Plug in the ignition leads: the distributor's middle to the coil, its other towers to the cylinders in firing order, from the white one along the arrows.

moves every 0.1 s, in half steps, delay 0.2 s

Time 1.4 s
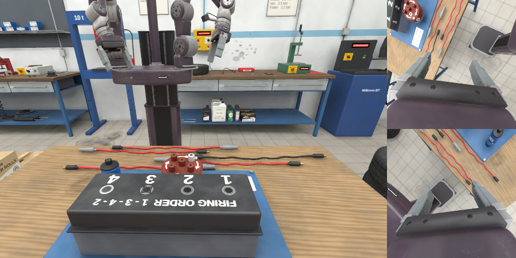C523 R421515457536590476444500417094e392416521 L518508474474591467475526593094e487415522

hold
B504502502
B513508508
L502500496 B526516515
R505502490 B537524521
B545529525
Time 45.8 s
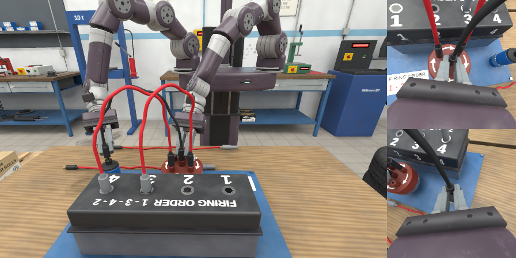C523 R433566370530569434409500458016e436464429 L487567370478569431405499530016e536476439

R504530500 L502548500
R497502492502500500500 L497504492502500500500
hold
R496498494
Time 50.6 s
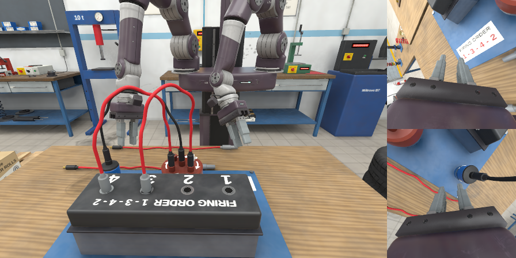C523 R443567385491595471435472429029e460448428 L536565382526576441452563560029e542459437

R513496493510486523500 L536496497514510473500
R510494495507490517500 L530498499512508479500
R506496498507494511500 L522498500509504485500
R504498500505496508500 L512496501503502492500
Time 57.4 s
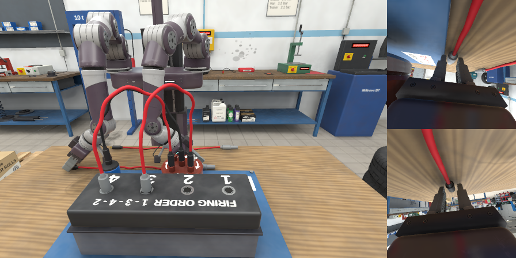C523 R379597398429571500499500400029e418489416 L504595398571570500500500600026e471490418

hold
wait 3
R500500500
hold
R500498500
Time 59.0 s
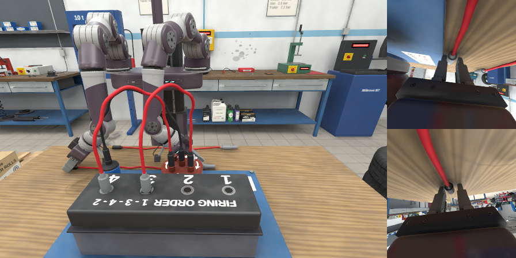C523 R379597398429571500500500400029e417489416 L504595399571570499501501600023e471489419

hold
hold
hold
hold
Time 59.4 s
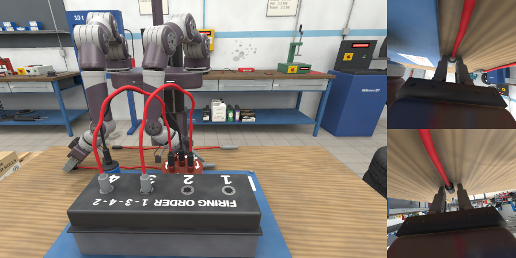C523 R379597398429571500500500400029e417489416 L504597400571571500500500600023e471490418

hold
hold
R500498502500500500471 L500498502500500500477
hold
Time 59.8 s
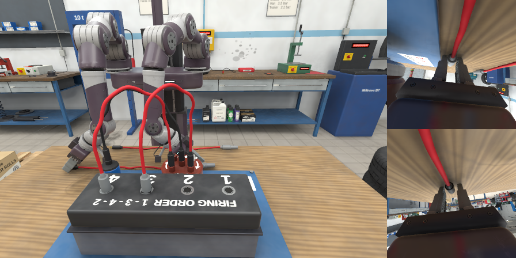C523 R379597398429571500500500400029e417489416 L504596400571571500500500600023e471490418

hold
hold
R502494502 L502494502
R502486502 L502486502
R504476506498502498500 L506476503496498502500
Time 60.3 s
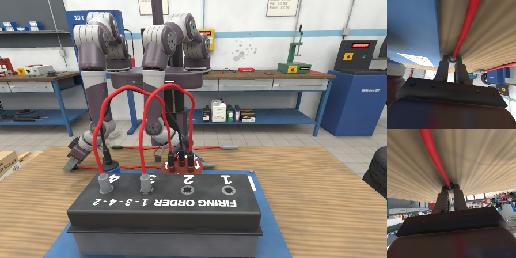C523 R379597398429571500500500400016e417489416 L504596400571571500500500600019e471490418

R511468509498504494500 L512466503494494504500
R517460513495506490500 L518456502491490509500
R525454516493506487500 L526448504487486511500
R532454519493508485500 L532446501483482515500
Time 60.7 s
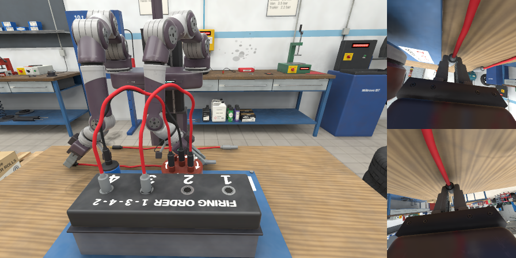C523 R380593399431572500498499400016e418484417 L505592400569572500498502600019e473484419

R536460521492510481500 L534450499481480518500
R540464521490512479500 L532456495479480518500
R540466519490512479500 L530458494477478518500
R539468515490510481500 L527460488477478518500
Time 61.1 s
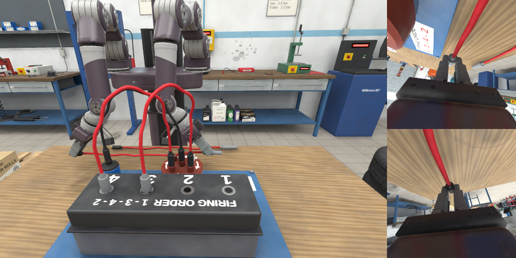C523 R386584402440580499493494400016e418470421 L511581400561579498485513598019e482469420

R541470513490510481500 L525462486477480518500
R543472510488508479500 L523464482475480518500
R543472508488508479500 L520464478475482518500
R545474506488508479500 L518466474475482518500
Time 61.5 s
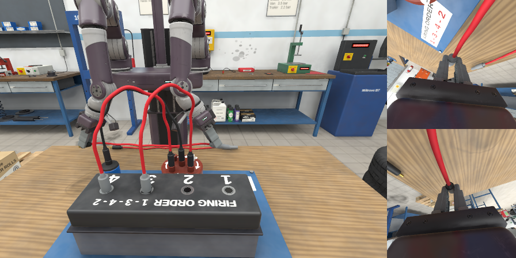C523 R395577405452588497484488402016e419459426 L517572397550586493468526591019e492458425

R547474504488508477500 L516466471473482518500
R548474502488508477500 L513466465473484518500
R552476500488508477500 L511468463474486520500
R554476498488508477500 L509468459474486520500
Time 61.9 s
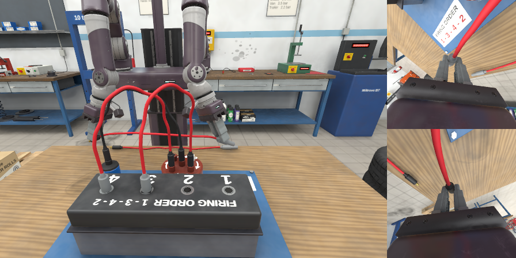C523 R405571407466594491476482405016e419451433 L522565391539590482451537579019e500451430

R558476493488508475500 L506468453474486522500
R561478491488508473500 L504470448474488522500
R563478489488506473500 L499472444474490522500
R569478486488506473500 L495472438474490524500
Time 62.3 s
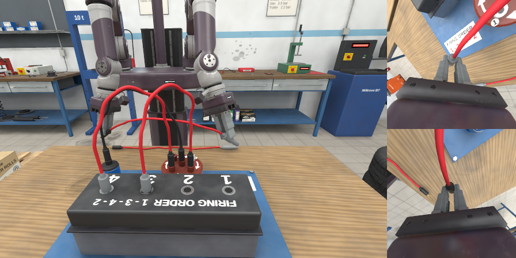C523 R417566406482597484467479408016e420445438 L524559382528591468437542565019e505447435

R573480484488506471500 L490472433474492526500
R576482478487506469500 L486474427476496528500
R582482471489506467500 L479476421478498528500
R586484467489506465500 L473478418478500528500
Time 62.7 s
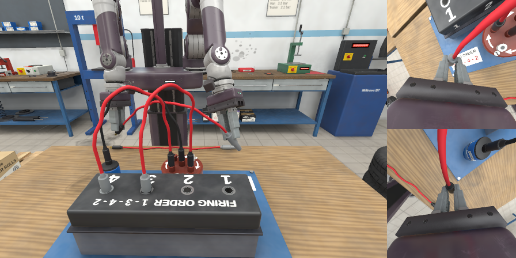C523 R432561403501597475458478412016e422442443 L523553368514587453425540552019e509448437

R589488462489506465500 L465482415478502530500
R591490456489506465500 L457484415483504532500
R592494450489506465500 L449488420485508531500
R590498444489508465500e524538470 L440492429489512531500e504524476
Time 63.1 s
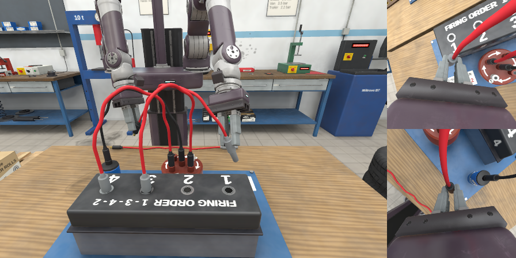C523 R450558396523592468448483416016e425444444 L518549350497580440417531546019e512452431

R585500441491508465500 L429494442493514531500
R575502442491506467500 L428500460496514528500
R562504449492506473500 L432502476500514526500
R545504460492506479500 L443500491502512520500
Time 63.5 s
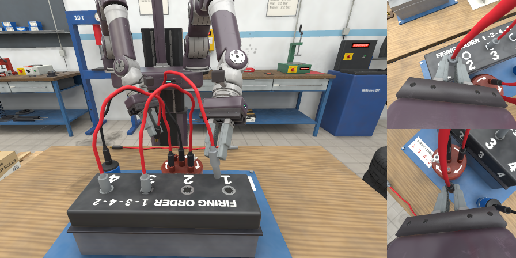C523 R470558384543581460440492420016e430451438 L506547335474572435415515550019e512459422

R530504471495504484500 L458500501503508514500
R515502485497502490500 L474500506503504508500
R503500494 L488500505
L494500504
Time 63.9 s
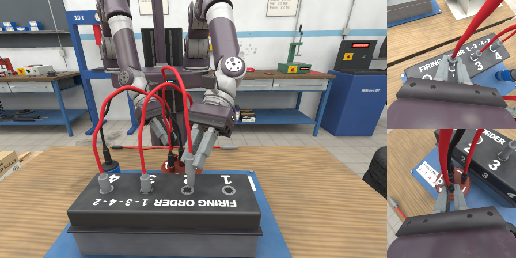C523 R481559375554571455437499423016e433459434 L494548331458568439418501557019e511463418

hold
hold
hold
hold
R496498504 L494498502
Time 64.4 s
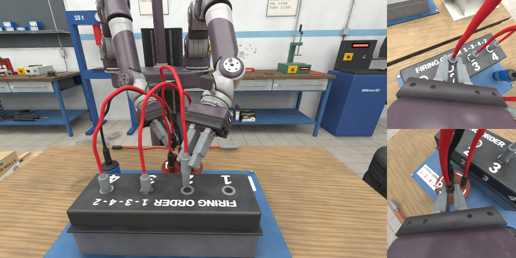C523 R482560374555570455436500423016e433460433 L493548331457567440418500558019e511464418

hold
hold
hold
R499504508 L499502506502500498500
R499510512500500498500 L501508510506500496500
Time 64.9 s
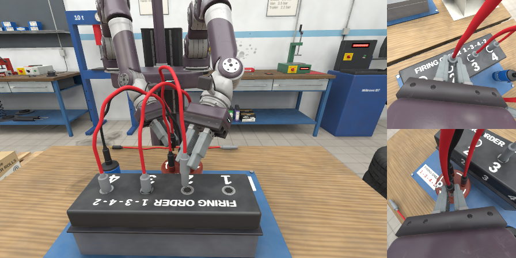C523 R482560374555570455436500423016e433460433 L492548331457567440418500558019e511464418

R497512512 L501512512
R497514510 L501512510502500498500
R499514506 L500510506
R498512504 L500512504
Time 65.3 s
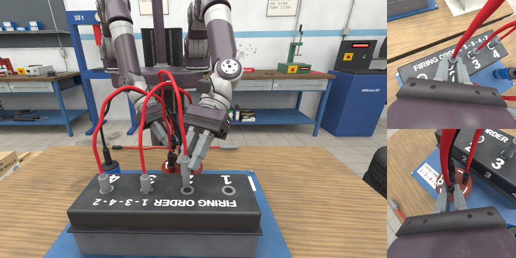C523 R482562375555570455436500423016e433461433 L493551333459570442418500558019e510464418

R498512502 L498512502
R498512502 L498512502
R498516502 L498516502
R498524502 L498520502
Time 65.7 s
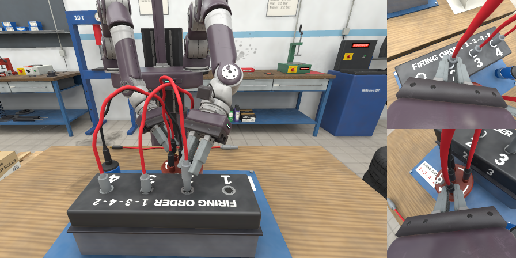C523 R482565376555570455436500423016e434464433 L493553333459570442419500558019e511466417

R500530502500500500500 L498522502
R500534500 L496524502
R502540500 L496532502
R502550500 L496540500
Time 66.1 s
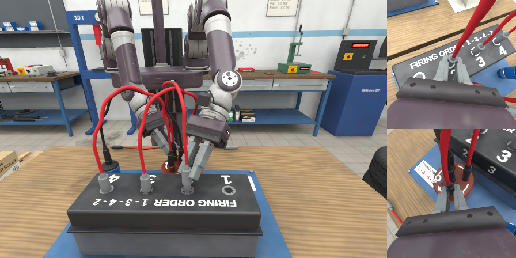C523 R482568376556568453436500423016e434467432 L493557333459569441418501558019e511469416

R502552500 L496544500
R501504492502500500500 L501502492502500500500
L501502492
hold
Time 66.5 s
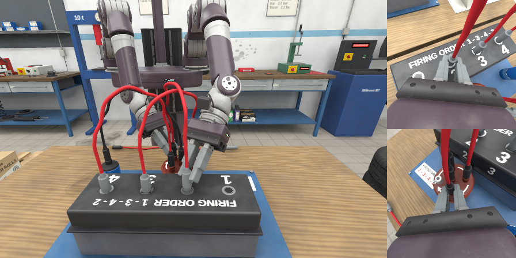C523 R482568376558565451436499423016e434470431 L493558333459568439418502557019e511472416

hold
hold
hold
R501502492 L501514494500500498500
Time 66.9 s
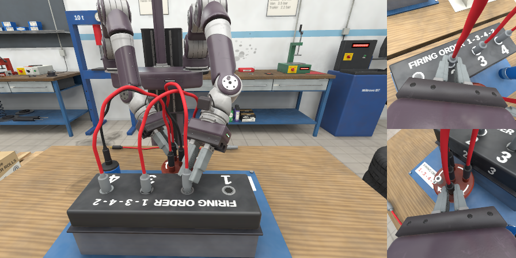C523 R482568375558566453437500423016e434469431 L493558333459569441418501558019e511471416

R501500492 L501526494502498498500
L499538492
L499550492
L499560492
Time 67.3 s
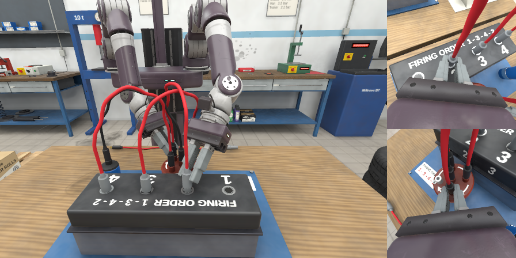C523 R482568375558566452436500423016e434469431 L493558333459569440418501558019e511472416

L499560492
L500552494
L500550494
R501504490502500500500 L501506490502500500500
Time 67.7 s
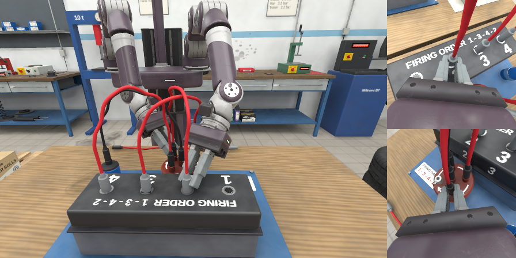C523 R482568375557566452436499423016e434469431 L493561333457567439419501558019e512475415

hold
hold
hold
hold
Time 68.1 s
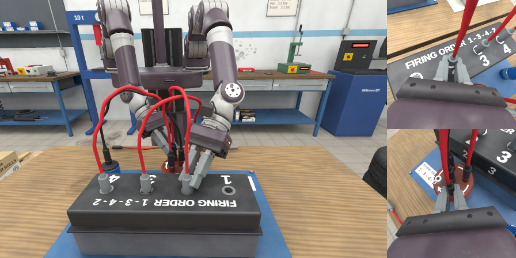C523 R482568375558567453437501423016e434469431 L493561333456567440419499559019e512475415

L499504490
L499502490
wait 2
R501504492498502500513 L501502490498498498510
hold
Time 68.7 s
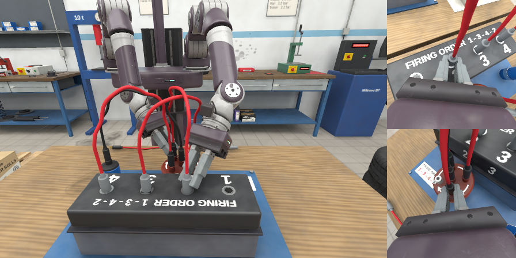C523 R482568375558567453437500423016e434469431 L493561333456567440419499559019e512475415

R500506496500500500500
hold
R495494508 L500492506
R489488511 L505488512
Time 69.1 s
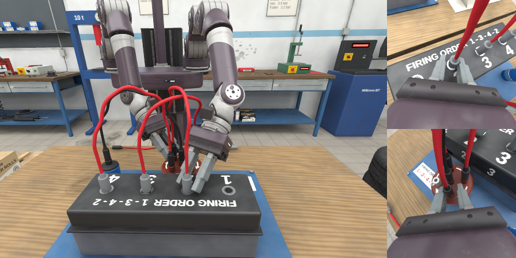C523 R482569374558567453436500423029e434469431 L493562331457567440419500558029e512475415

R479486518500500502500 L514484521502500498500
R468486529502500506500 L525480532504498496500
R457488540507500511500 L538480545505496490500
R448492549509500515500 L547482556507494483500
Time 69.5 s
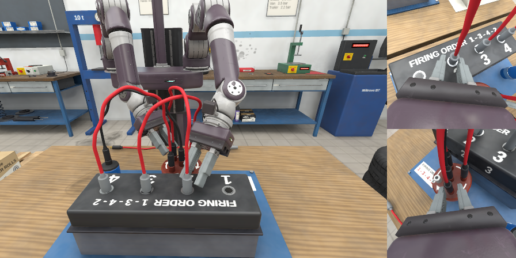C523 R479567376557567453436500423029e433467432 L496560334458568440418501558029e512472416

R440500555514500521500 L552492566510494477500
R435510558516498527500 L552502572514494473500
R433518558517498531500 L548510574518494470500
R435520558519498533500 L543514577519496468500
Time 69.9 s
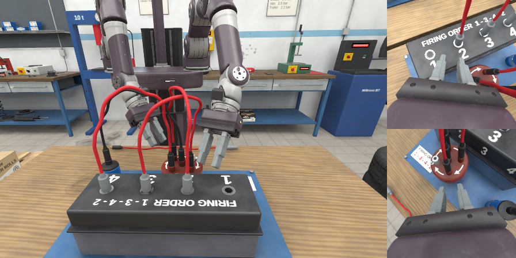C523 R468566386547577458436497423029e429459436 L506557346470576442417509555029e515462422

R439520557519496533500 L535518579519500466500
R442520555517494533500 L529520580519504466500
R444518553517492533500 L521520581521506466500
R446518551517492531500 L515522579521508468500
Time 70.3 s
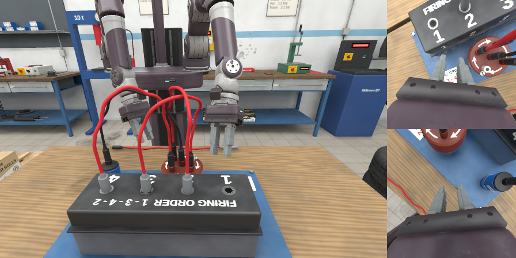C523 R454570398529591470440492420029e427453439 L515561362490587453419520555029e513454428

R450518546515492531500 L512524577519510468500
R452516544515492531500 L510524575520512470500
R453514544514490529500 L508522576522514470500
R457514540514490529500 L506522574522516470500
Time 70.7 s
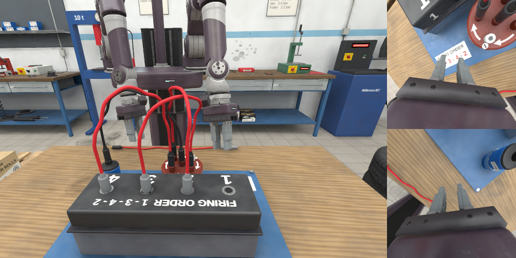C523 R443574408509598481447488416029e428452440 L518566378508594466429530564029e510451430

R459514538512490529500 L506522570522516472500
R461512535512488527500 L506522568522516474500
R461512535512488527500e514516501 L505522566520518474500e485508487
R463510533512488527500 L505520566520520474500
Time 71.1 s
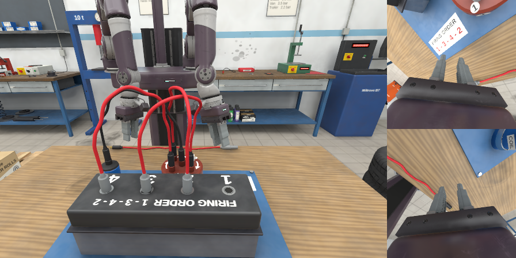C523 R434577416489599491457487411029e431453439 L520571393524595479443532576029e505451428

R463508533512488527500 L507518564520520474500
R462508531512488525500 L509518559520520474500
R466508529512486525500 L511516557520520474500
R466508529512486525500 L513516557520518476500
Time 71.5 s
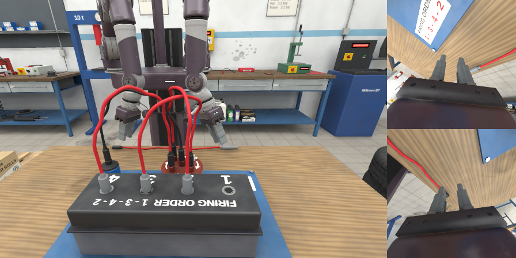C523 R426579423470595498468487406029e434456439 L522575406539591488461529588029e500454425

R466506529510486527500 L515514557520518476500
R464506527510486527500 L519514555522520476500
R464506527512486525500 L521514554522520478500
R464504527512484527500 L523512554520520478500
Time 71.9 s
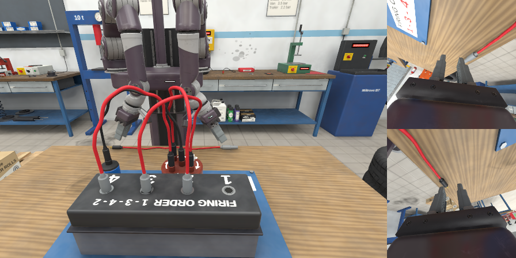C523 R418581429451587501480490402029e439461438 L525579418554584494479520596029e494461423

R468504525510484525500 L524510550518518478500
R472502520510486523500 L522508542516516481500
R475502518507490517500 L517506535515512485500
R481502514505492512500 L512504525509508489500
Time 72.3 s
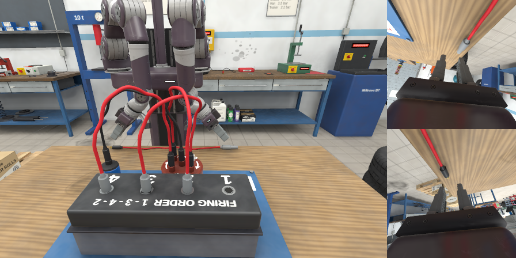C523 R411582434436576502493496400029e444468438 L530582429566575498496507600029e490470420

R489500509503494508500 L507502515505506494500
hold
hold
hold
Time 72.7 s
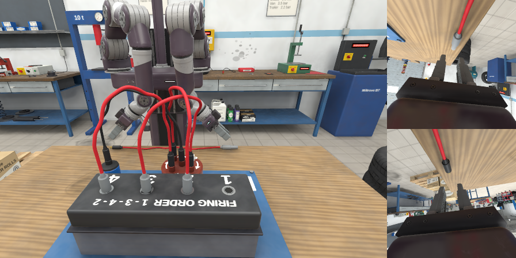C523 R408583436429571501498499400029e447473439 L532583433571570498502500600029e488476419

R498518502 L500516504500498500500
R498536504502502500500 L500532506
R498544504 L501542508
R498546502 L499542506500500502500
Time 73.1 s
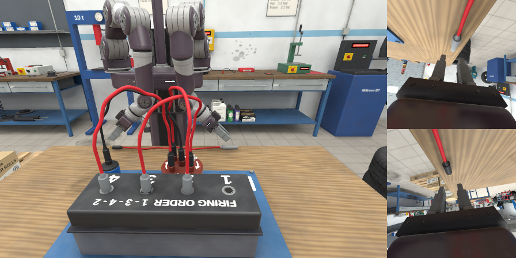C523 R408585436429571501498499400029e447474438 L533586434571570499501500600029e488477419

R498540504 L498538504
R500532504 L498530504
R500522502 L498520502
R500512502 L498510502
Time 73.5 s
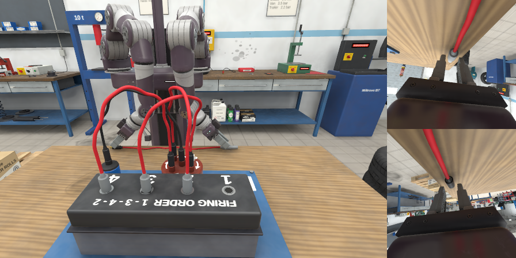C523 R407595436429570502497500400029e448484436 L533594434571571499501500600029e488487418

Re500504498 Le503502508
L500500502
R498498502
hold
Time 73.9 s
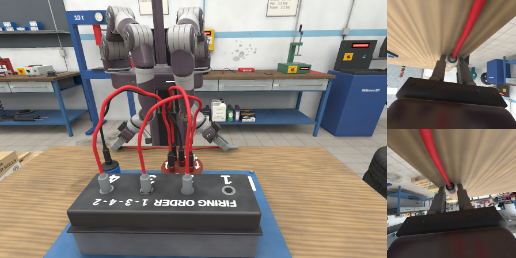C523 R408597436429571502497500400029e449487436 L533597434571571499501500600029e488490418

R498500500500500500471 L498498502498500500471
hold
hold
R500498502
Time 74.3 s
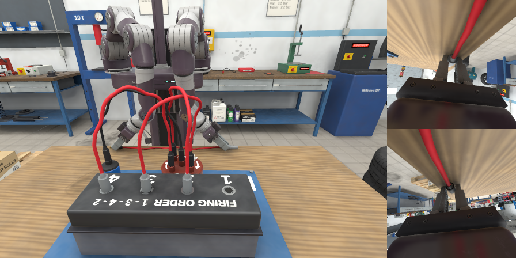C523 R408597436429571502497500400017e449487436 L533597434571571499501501600019e489490418

hold
R498490502 L500490500500498500500
R498482500498500498500 L500482498
R498476496494504499500 L499476492496496502500
R498470494492508497500 L499472482490492505500
R499466488486510495500 L500470474487488507500
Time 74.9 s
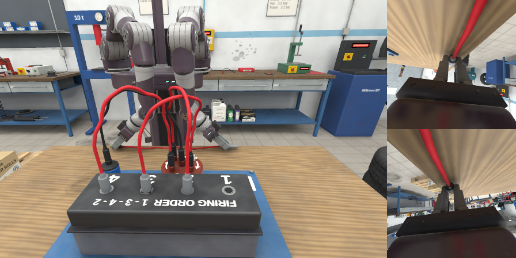C523 R408595436430571501498500400016e448485436 L533595434570571499500501600019e489488418

R499466482479514494500 L501470464483484509500
R500470476475516492500 L500474454479482512500
R504472474473518490500 L500478448477480514500
R508474473471518490500 L501478444475478516500
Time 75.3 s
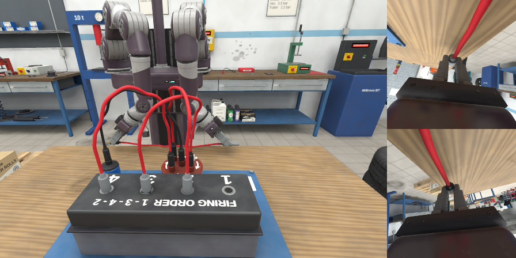C523 R408589433433574499490489401016e445477437 L533589428567575498492510599019e493478419

R510474475471516488500 L503478442475478516500
R516474475471516486500 L505476439475480516500
R520474474471514484500 L505472439473482516500
R526474474471512484500 L503472440473482516500
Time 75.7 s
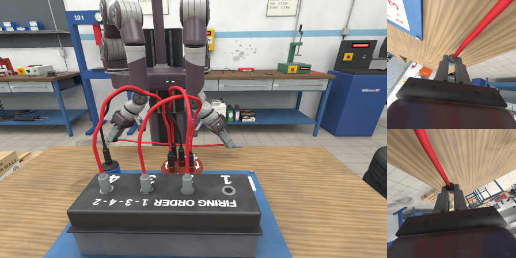C523 R409583427439578491475471408016e441469439 L533585416558581494474525593019e500469420

R532474475472512482500 L503470438473482518500
R538474477472512480500 L505468435473482518500
R542474476474510478500 L507466435473482518500
R550474476474508476500 L505464435474484520500
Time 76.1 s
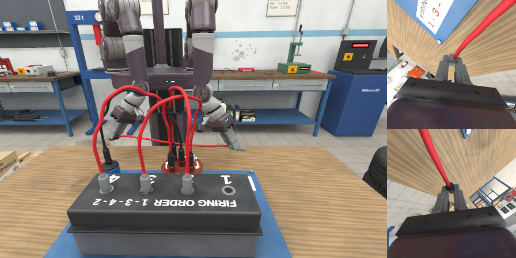C523 R415578421447583480462456419016e438462444 L534579402549586485457538582019e505462423

R556474475474508476500 L504462433474486520500
R562476477476508474500 L504460433476486520500
R566476478478506472500 L502460434476486520500
R572476478480506472500 L502460434476488522500
